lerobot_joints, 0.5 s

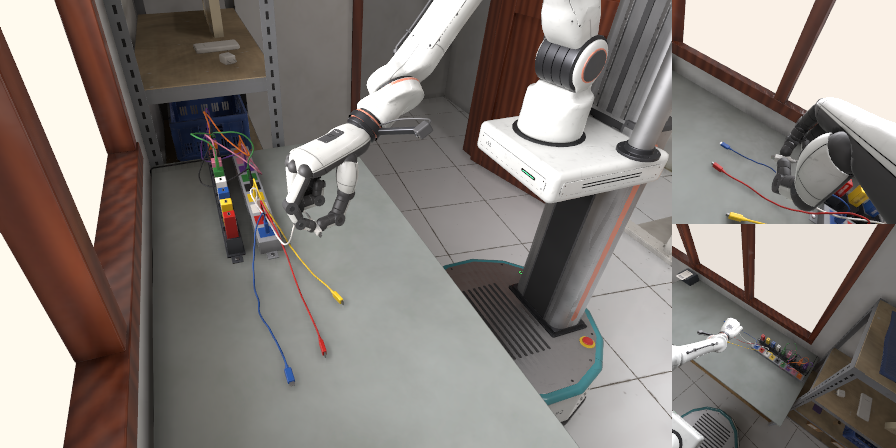R joints -12 25 113 -23 -19 43, 726 215 161, 26 28 -92, 94 14 31, 0, tips 24 54 154, 26 77 157, 9 64 89, -14 61 80, -31 59 73. Torso joints 566. Base. Camera 882 820 651, -25 -76 -61, -95 31 0
{"j1.pos": -12.3, "j2.pos": 25.3, "j3.pos": 113.2, "j4.pos": -23.4, "j5.pos": -19.2, "j6.pos": 42.6, "grip.pos": 0, "thumb_x.pos": 23.7, "thumb_y.pos": 53.9, "thumb_z.pos": 154.2, "index_x.pos": 26.1, "index_y.pos": 77.3, "index_z.pos": 157.0, "middle_x.pos": 9.5, "middle_y.pos": 64.0, "middle_z.pos": 88.9, "ring_x.pos": -14.4, "ring_y.pos": 61.3, "ring_z.pos": 79.7, "little_x.pos": -31.2, "little_y.pos": 59.2, "little_z.pos": 72.6, "t1.pos": 565.7, "forward.pos": 0.0, "left.pos": 0.0, "turn_left.pos": 0.0}

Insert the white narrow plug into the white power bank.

{"j1.pos": -13.6, "j2.pos": 20.4, "j3.pos": 115.7, "j4.pos": 11.2, "j5.pos": -19.2, "j6.pos": 4.6, "grip.pos": 0, "thumb_x.pos": 26.9, "thumb_y.pos": 71.8, "thumb_z.pos": 145.0, "index_x.pos": 29.9, "index_y.pos": 59.6, "index_z.pos": 145.8, "middle_x.pos": 9.4, "middle_y.pos": 64.0, "middle_z.pos": 89.2, "ring_x.pos": -14.6, "ring_y.pos": 61.2, "ring_z.pos": 79.6, "little_x.pos": -30.4, "little_y.pos": 58.9, "little_z.pos": 73.1, "t1.pos": 565.7, "forward.pos": 0.0, "left.pos": 0.0, "turn_left.pos": 0.0}
